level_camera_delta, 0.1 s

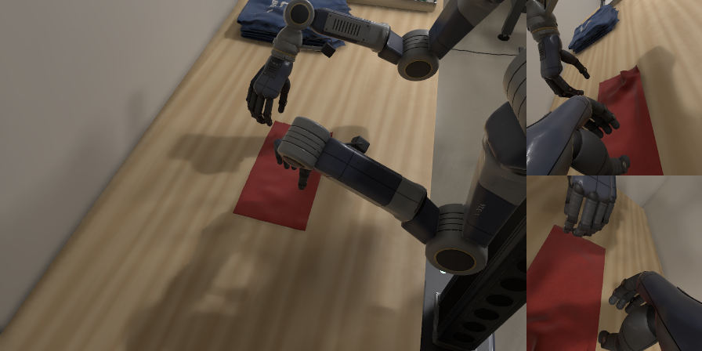R 9 678 779, 0 100 0, -61 0 -79, 40, tips 15 19 125, 21 74 125, 4 75 125, -13 75 122, -28 77 109. L 62 678 582, -1 100 0, 4 0 -100, 40, tips 15 -19 124, 21 -74 125, 4 -75 125, -13 -75 122, -28 -76 109. Base. Camera 778, -2 76 65, 100 3 0

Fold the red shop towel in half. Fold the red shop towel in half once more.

R490509477500486500501t500500500i500500500m500500500r500499500l500500500 L512510522501514500500t500500500i500500500r500500500l500500500 B500500500
